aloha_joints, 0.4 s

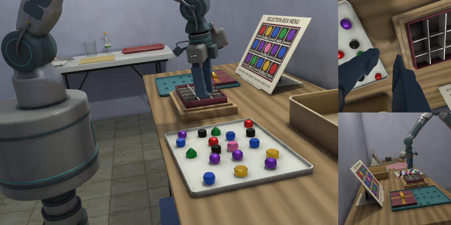R joints 36 31 107 9 39 10, 484 -295 110, 10 5 -99, 79 61 11, 33. Torso joints 157. Base. Camera -7 -1086 376, 39 86 -33, 89 -44 -11
[0.621, 0.544, 1.862, 0.155, 0.684, 0.174, 0.37, 0.157, 0.000, 0.000, 0.000]

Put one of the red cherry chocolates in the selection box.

[0.807, 0.559, 1.846, 0.218, 0.613, 0.497, 0.37, 0.157, 0.000, 0.000, 0.000]
